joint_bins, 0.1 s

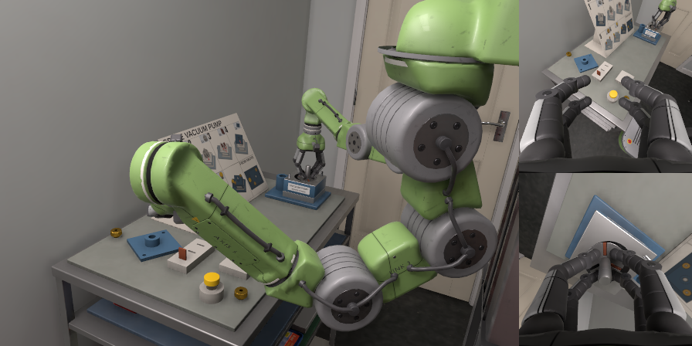R joints 41 22 47 36 45 -128 -30, 493 -556 109, 2 -3 -100, 82 57 0, 12, tips 19 -14 147, 18 14 147, -18 13 147, -18 -13 147. L joints 34 -25 71 87 129 -152 103, 457 201 301, 43 -71 -56, -84 -54 5, 43, tips 18 30 146, 18 -30 147, -18 -30 147, -18 30 147. Torso joints 758. Base. Camera 25 784 644, 41 -84 -36, -89 -46 5

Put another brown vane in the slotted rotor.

128 128 130 127 130 125 130 26 128 128 128 128 128 128 128 128 128 128 128 128 128 128 128 128 128 128 128 88 128 128 128 128 128 128 128 128 128 128 128 128 128 128 128 128
